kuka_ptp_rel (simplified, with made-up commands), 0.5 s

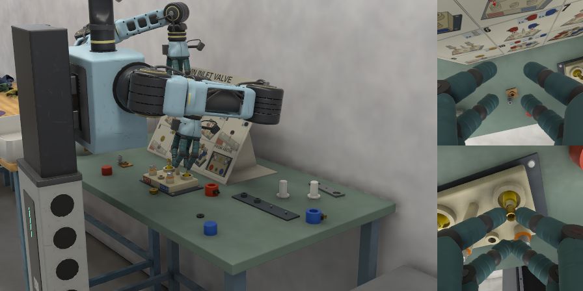R joints 81 17 -91 114 -86 87 17, 275 22 848, -24 2 -97, -17 -99 2, 5, tips 19 -10 131, 19 12 131, -19 8 131, -19 -5 131. L joints 114 69 -90 115 -73 106 -52, 402 284 1033, 0 0 -100, -17 -99 0, 24, tips 19 20 131, 19 -20 131, -19 -19 131, -19 19 131. Torso joints 623. Base. Camera -462 -1439 1354, 49 83 -27, 86 -51 -1

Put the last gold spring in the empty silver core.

R: PTP_REL {A1 -0.14, A2 -0.12, A3 -0.18, A4 -0.07, A5 -0.21, A6 -0.15, A7 0.05}
R: GRIP(7.7)
R: SET_thumb({thumb_x 0.0, thumb_y -6.2, thumb_z 1.6})
R: SET_index({index_x 0.0, index_y 8.5, index_z 2.6})
R: SET_middle({middle_x 0.0, middle_y 7.4, middle_z 2.4})
R: SET_ring({ring_x 0.0, ring_y -8.0, ring_z 2.6})
L: GRIP(23.9)
